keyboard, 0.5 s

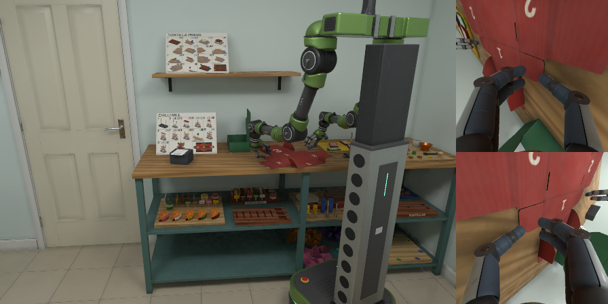R 565 622 2125, -68 69 -24, -55 -70 -45, 21, tips 0 -20 146, 12 18 146, -12 18 146. L 241 622 1943, 56 70 45, -68 70 -24, 20, tips 0 19 146, 12 -18 146, -12 -18 146. Base. Camera 1542, 0 30 95, 100 1 0

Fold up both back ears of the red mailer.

R> a6 f15 s10 e1 L> d13 f15 w9 e1 x1
